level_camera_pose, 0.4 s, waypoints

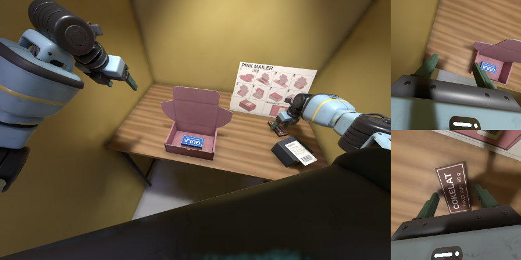R 499 580 515, -3 99 13, 97 0 23, 82. L -259 248 417, -2 87 49, 99 9 -12, 80. Base. Camera 606, 0 76 64, 100 0 0
R625645379497599513597500523082 L435562354498587549599509488080 B500500500

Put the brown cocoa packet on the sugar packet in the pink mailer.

R625647379497599513597500523082
